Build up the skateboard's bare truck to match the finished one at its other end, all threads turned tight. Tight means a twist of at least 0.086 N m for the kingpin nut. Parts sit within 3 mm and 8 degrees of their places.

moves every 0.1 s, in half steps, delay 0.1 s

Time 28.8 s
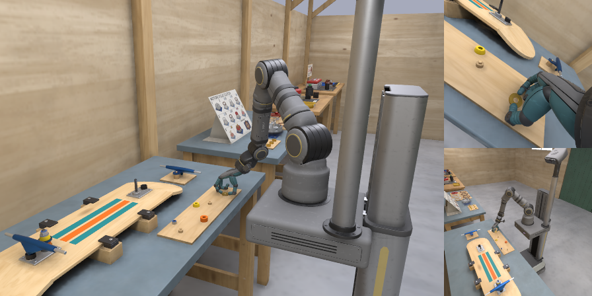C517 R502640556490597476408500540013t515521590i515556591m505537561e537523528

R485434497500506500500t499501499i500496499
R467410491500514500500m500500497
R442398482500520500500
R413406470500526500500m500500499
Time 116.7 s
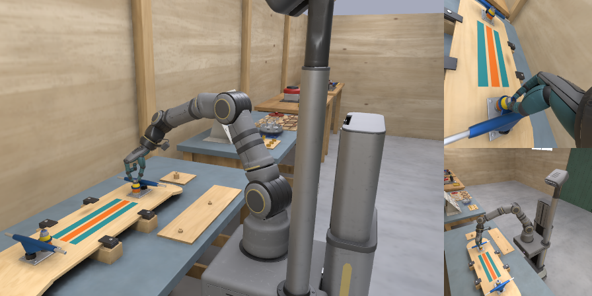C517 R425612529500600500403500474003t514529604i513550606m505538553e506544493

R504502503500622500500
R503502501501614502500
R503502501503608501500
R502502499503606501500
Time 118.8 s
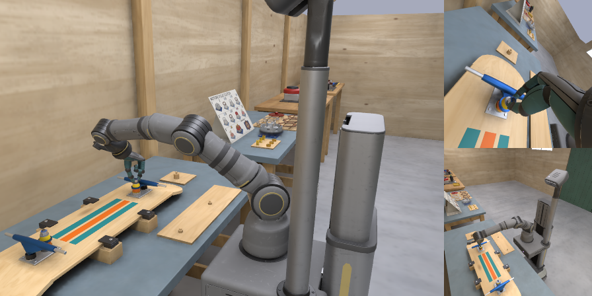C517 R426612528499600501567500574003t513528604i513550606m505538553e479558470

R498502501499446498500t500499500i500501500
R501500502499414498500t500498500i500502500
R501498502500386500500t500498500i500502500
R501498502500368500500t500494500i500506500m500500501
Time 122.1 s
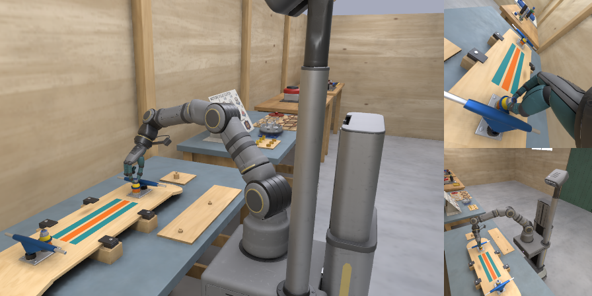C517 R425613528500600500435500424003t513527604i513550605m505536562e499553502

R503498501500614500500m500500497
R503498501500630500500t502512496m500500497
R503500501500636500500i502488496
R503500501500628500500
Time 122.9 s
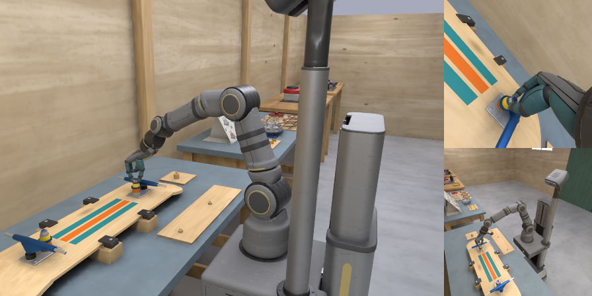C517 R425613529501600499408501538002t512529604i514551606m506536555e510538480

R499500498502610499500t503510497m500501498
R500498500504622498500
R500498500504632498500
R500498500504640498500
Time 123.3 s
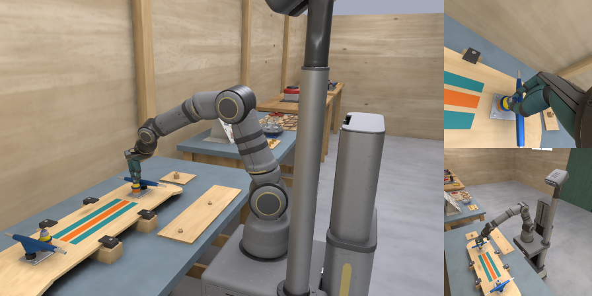C517 R425613528500600498446502584002t512529604i514551606m506537553e506538473

R500498500504642498500e393564467
R499498498504640498500
R499498498503628496500
R498500496501612497500
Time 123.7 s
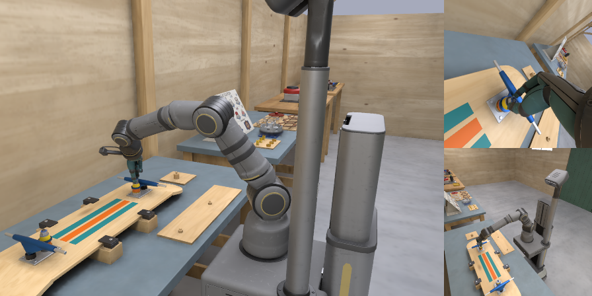C517 R425613529499600499520501598003t513528604i514549605m506537553e491547467

R499500498501580497500t503512496
R499500498
hold
R499498498500504500500
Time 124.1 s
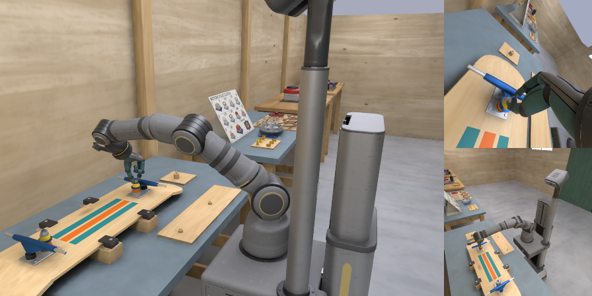C517 R425613528500600500566500575003t513528604i514550605m506537553e479558470

hold
hold
R500500500500494500500t502508498i501491497
R498500501500488500500t500502500i500498500
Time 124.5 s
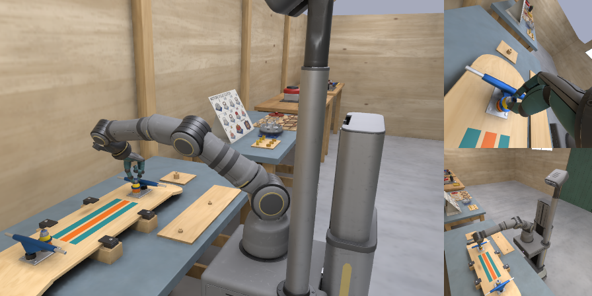C517 R425613528500600500568500573003t513528604i514550606m506537553e479559470

R500498500500468500500t500499500i500501500
R500498500500446500500t500498500i500501500
R501498502500414500500t500498500i500501500
R501500502500388500500t500497500i500502500
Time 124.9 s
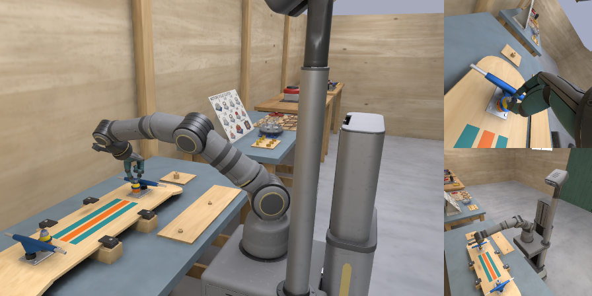C517 R425613528500600500557500582005t513527604i514552606m506537553e481555468

R501500502500368500500t500495500i500506499m500500502
R500500500500360500500t500495500m500498503
R500500500500358500500i499503499m500500506
R500500500498360501500t499499500i499501500m500500505
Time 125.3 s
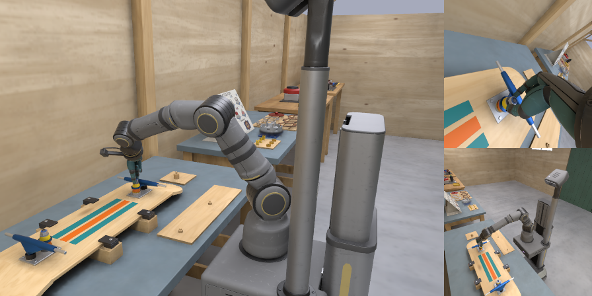C517 R425613528500600500494500600012t513522604i514557605m506537554e496543467

R500498500500370500500m500500505
R500496504501382502500m500500502
R498496505501392502500m500500502
R499498507501394502500m500500502
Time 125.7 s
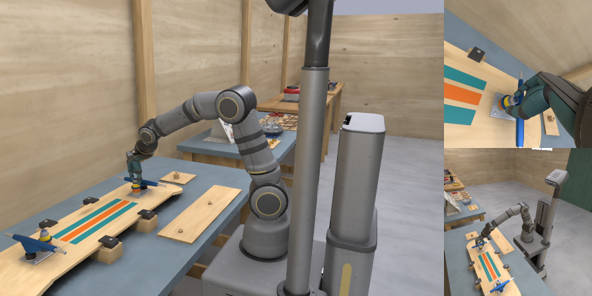C517 R425613528501600499428501569013t512521604i513558605m506536560e508538474

R497496506499394503500
R497496504497384504500
R494496501496374502500
R494496501497364504500
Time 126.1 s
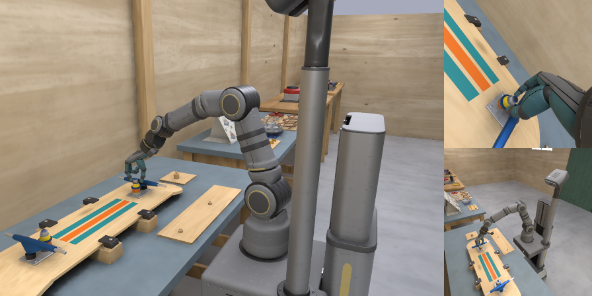C517 R426613528502600501401502517013t512521604i513558605m506536562e510539483

R496498500496358502500
R499498503496366502500
R502500504496382502500
R502500504498416501500
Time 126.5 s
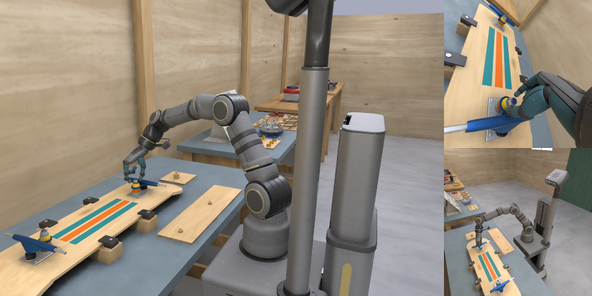C517 R425613528501600501417501444013t512521604i513558605m506536562e503547497

R501500502498452501500
hold
R500500500
hold
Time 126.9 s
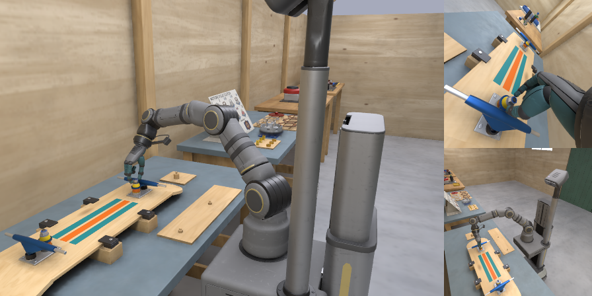C517 R425613529500600500443500418013t512521604i513558605m506536562e498555504

hold
R500500500500510500500t500503500i500497500
R500500500500516500500t500505500i500495500
R500498500500518500500i500495500
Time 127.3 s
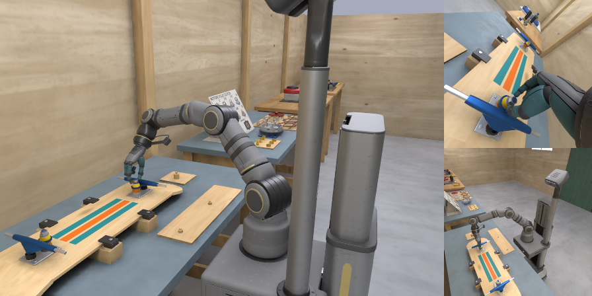C517 R425613529500600500442500419011t512522604i513557605m506536562e498555504

R500498500502514499500t500504500i500495500
R500498500502512499500t500504500i500495500
R500500500500516500500t500504500i500495500
R500500500500534500500t500501500i500498500
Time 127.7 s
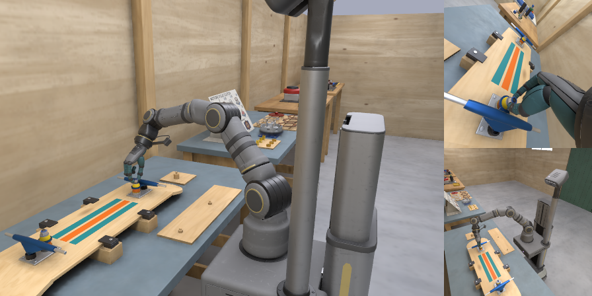C517 R425613528500600500435500424004t512527605i513551606m506536562e499553502

R500500500500558500500t501505498i501494498
R500500500500588500500t502510497i502490496m500500498
R503500501500612500500t502512496i502488495m500500497
R503498501500626500500
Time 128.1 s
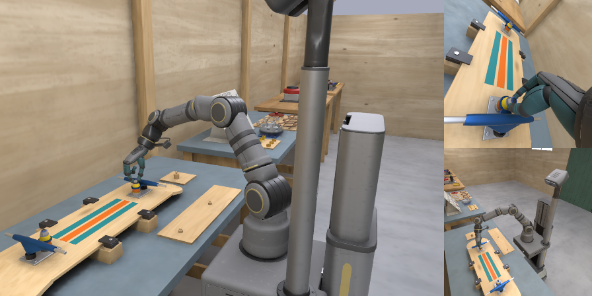C517 R425613528501600500413501450003t512527604i513549605m506536561e503548498

R503498501500632500500t502513496m500500497
R503498501501626502500m500500497
R502498499501618502500i502488496
R502498499501610502500
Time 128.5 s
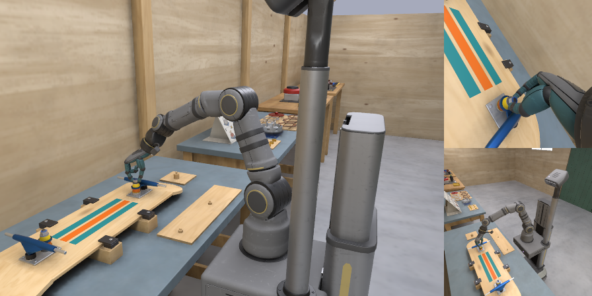C517 R425613529501600499402501519002t512529604i513550605m506536557e510539485

R499498498501606502500t503511497m500500497
R499500498501604502500
R499498498503612501500
R498498501502622499500
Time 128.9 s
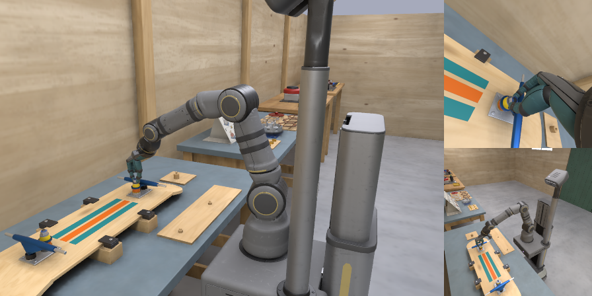C517 R425613528500600498429501571002t512529604i513551605m506536555e509538476

R498498501504632498500t503510497m500501499
R498498501504638498500
R500498500504638498500
R500498500504638498500
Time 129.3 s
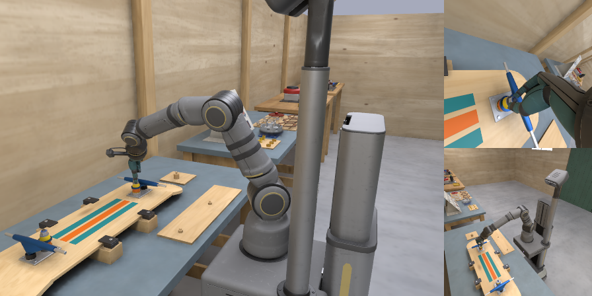C517 R425613528499600498494502600003t512529604i513551605m506537553e499542469

R499500498504626498500
R499500498503610496500
R499500498501576497500
hold
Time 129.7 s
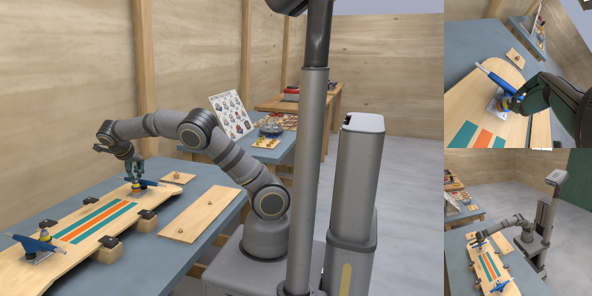C517 R425613528499600500558500581003t512528604i513550605m506537553e483554469

hold
hold
hold
R500500500500496500500t502510497i502489497m500500499
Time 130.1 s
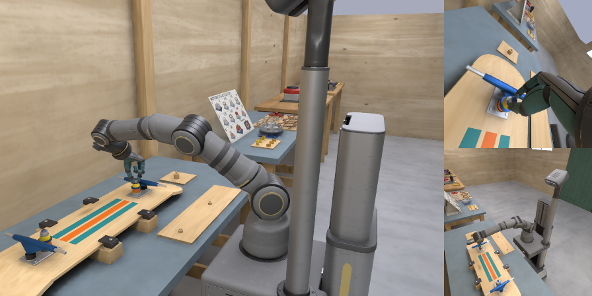C517 R425613528500600500567500574003t512528604i513550605m506537553e479558471

R500500500500490500500t501504499i501496499
R500498500500470500500t500499500i500501500m500500501
R498498501500448500500m500500501
R501498502500416500500t500498500i500501500
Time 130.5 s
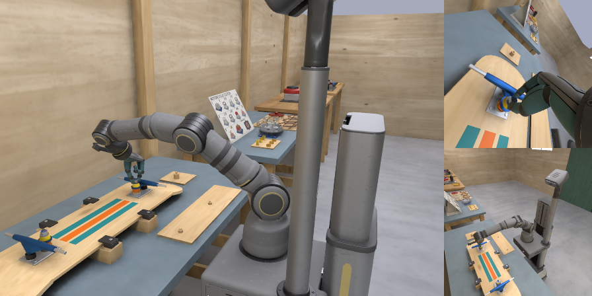C517 R425613528500600500560500580005t513527605i513552606m506537553e480557470

R501500502500388500500t500497500i500501500
R501500502500368500500t500495500i500504500
R500500500500360500500t500494500i500506499m500500502
R500500500500358500500i500504500m500499506
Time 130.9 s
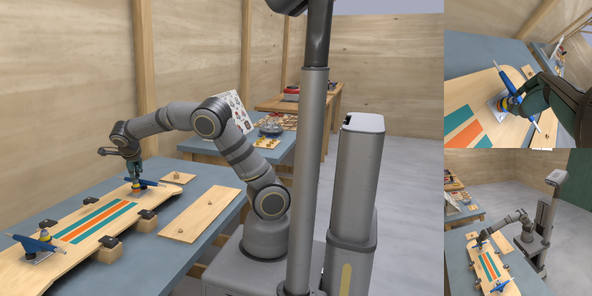C517 R425613529500600500504500600010t513524605i513555606m506537554e492546468

R500500500498360501500t500498500m499499506
R500498500500368500500m499500506
R499496503501380502500t500501500m500500502
R500496504501388502500m500500502
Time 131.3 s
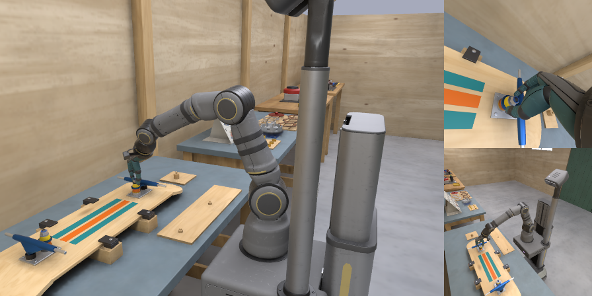C517 R425614528502600499433502574014t512520605i513558606m505536560e506538473

R499496507499392503500
R497496506499392503500m500500502
R495496503497384504500
R494498501497372504500
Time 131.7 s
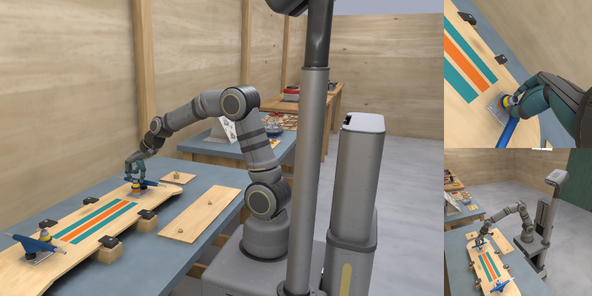C517 R426613528502600500403502523013t513521605i513558606m505536562e510538481

R496498500497362504500
R496498502497358504500
R499498503496368502500
R502500504496386502500
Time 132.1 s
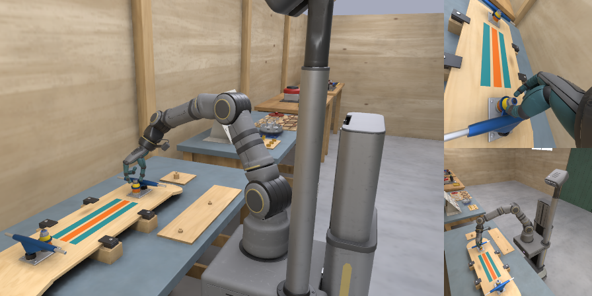C517 R425613528501600501413501450013t513521605i513558606m505536563e506545494

R502500504498420501500
hold
R500500500500482500500
hold
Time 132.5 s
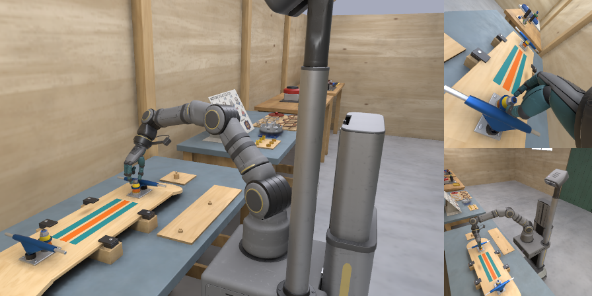C517 R425613529500600500442500418013t513521605i513558606m505536563e498555504

hold
hold
R500498500499502498500t500504500i500494500
R501498502499506498500t500505500i500493500
R501498502500508500500t500505500i500493500
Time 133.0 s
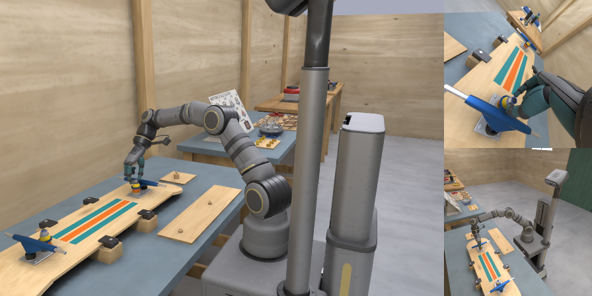C517 R425613528500600500443500418012t513522605i513557606m505536563e498555504

R503500501500508500500t500505500i500492500
R502500499500510500500t500505500i501493500
R500500500500514500500t500501500i500496499
R501500502500534500500t501505498i502491497m500500499
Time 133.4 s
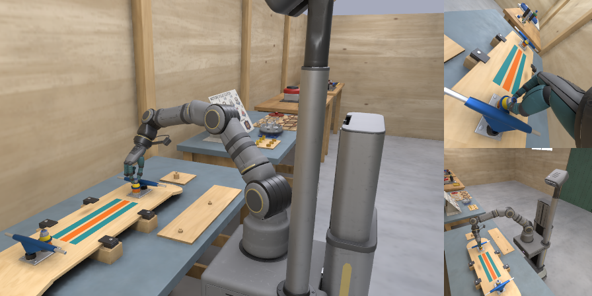C517 R425613528500600500440500420004t512527605i513551607m505536563e499554503

R501500502500556500500t501510496i502487495m500500497
R501500502500588500500t502514495i503485494
R501498502500614500500t502513496m500500497
R503498501500630500500m500500497
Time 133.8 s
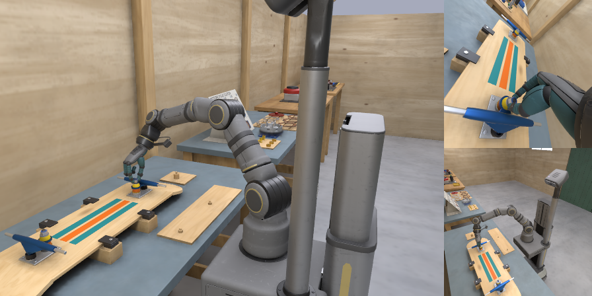C517 R425613528501600500421500438003t512527604i514549606m505537560e503549499

R503498501500636500500t503512496
R504498500500630500500m500500497
R504500500501620502500
R503500501501612502500
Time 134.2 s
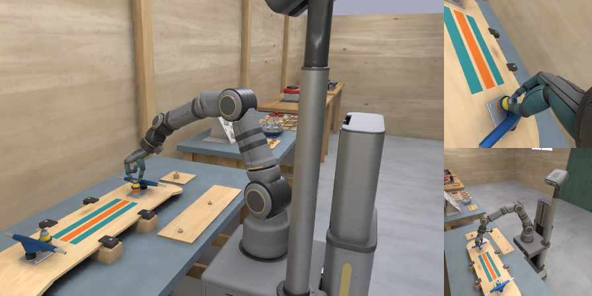C517 R425613529501600499400501506002t511528604i515549606m505537557e510540486

R502500499501606502500t504511497m500500498
R501500497500604500500
R501500497502612499500
R499498498502624499500t504510497m500501498
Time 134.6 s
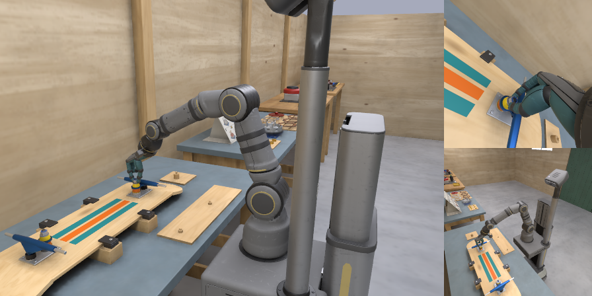C517 R425613529500600498422501562002t512529604i515550606m505537555e509538476

R500498500504634500500e422532449
R500498500504640500500
R499498498505640497500
R499498498504640498500
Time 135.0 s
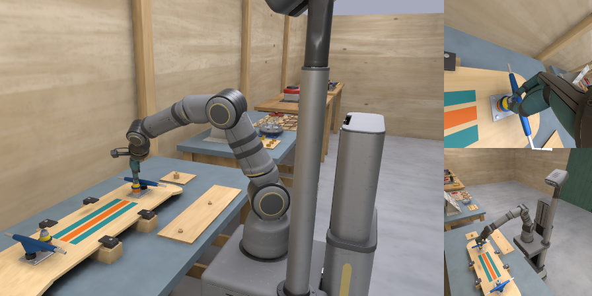C517 R425613529499600498481502598003t513528604i515550606m505538553e499541469

R498498496504630498500
R498500496502614499500t504512496
R498500496501580497500
R498500496499546498500
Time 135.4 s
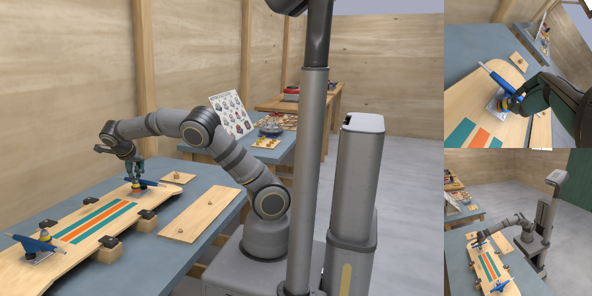C517 R426613529499600500552500586003t513527604i515549606m505538553e483554468

hold
hold
hold
R497498499500496500500i501487496
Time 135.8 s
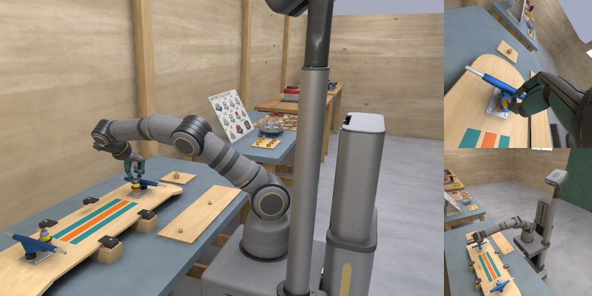C517 R426613528500600500568500574003t513527604i515549606m505538553e479559470

R497498499500488500500t502505499i500494498
R497498499500468500500t500499500i500500499
R498500501500446500500i500501500
R500500500500414500500t500498500i500501500
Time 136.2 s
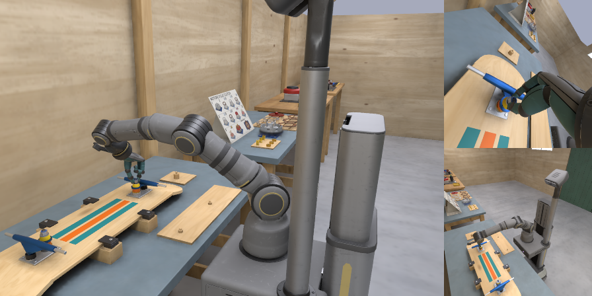C517 R425613528500600500564500577004t513527604i514550606m505538553e480557470

R501498502500388500500t500497500i500501500
R500498500500368500500t500496500i500503499
R500500500500360500500t500494500i500507499m500499504
R499500498500358500500i499506499m500499506
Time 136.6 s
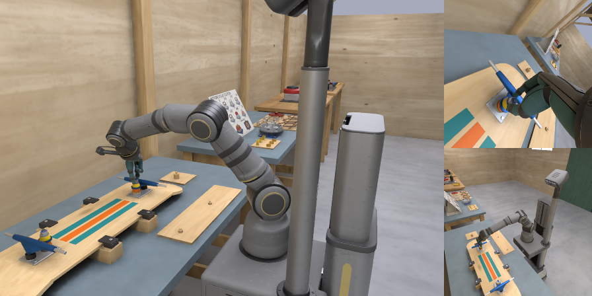C517 R425613529500600500514500599009t513524604i514553606m505538553e492546467

R500500500500358500500t500499500i499503500m500499507
R500498500500368500500i499500500m500500505
R499498503501380502500m500500504
R500496504501390502500
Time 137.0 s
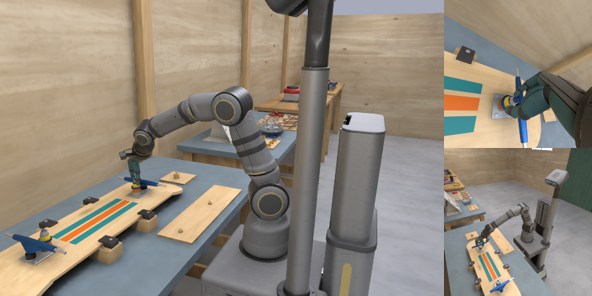C517 R425613528501600499440502580014t513521604i514558605m505536560e506538473

R498498505499392503500i499500500
R498496505499392503500
R496496505497382504500
R495496503497372504500
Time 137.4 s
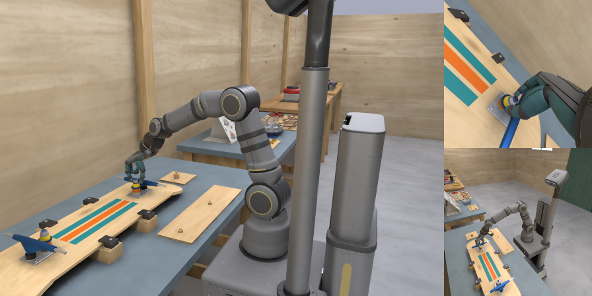C517 R426613528502600500405502531013t513521604i513558605m505536562e510538481

R494498501497362504500
R496498500496358502500
R498498501496368502500
R501500502496386502500
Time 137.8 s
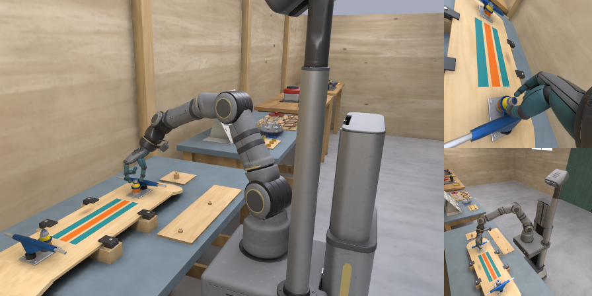C517 R425613528501600501409501459013t513521604i513558605m506536562e505545494

R504500503498420501500
hold
hold
R500500500
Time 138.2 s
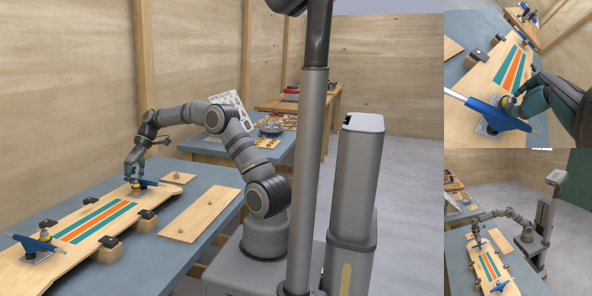C517 R425613529500600500442500419013t513521604i513558605m506536562e498555503

hold
hold
Rt499504500i500496500
R498500501500504500500i500495500
R498498501500506500500t500505500i501494500
